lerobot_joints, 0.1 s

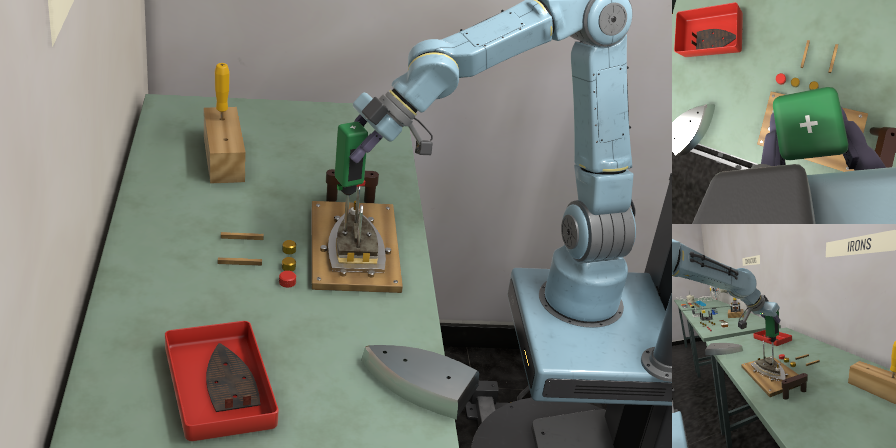R joints 76 15 96 110 -26 34 -7, 538 86 228, 63 28 -72, 40 -91 0, 41. Torso joints 373. Base. Camera 660 1682 1165, -5 -83 -56, -100 2 6
{"j1.pos": 76.3, "j2.pos": 15.4, "j3.pos": 95.8, "j4.pos": 109.5, "j5.pos": -25.6, "j6.pos": 33.5, "j7.pos": -7.0, "grip.pos": 57, "t1.pos": 373.3, "forward.pos": 0.0, "left.pos": 0.0, "turn_left.pos": 0.0}

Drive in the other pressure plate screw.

{"j1.pos": 74.8, "j2.pos": 16.0, "j3.pos": 94.3, "j4.pos": 110.2, "j5.pos": -25.2, "j6.pos": 32.4, "j7.pos": -6.4, "grip.pos": 44, "t1.pos": 372.6, "forward.pos": 0.0, "left.pos": -0.1, "turn_left.pos": 0.0}
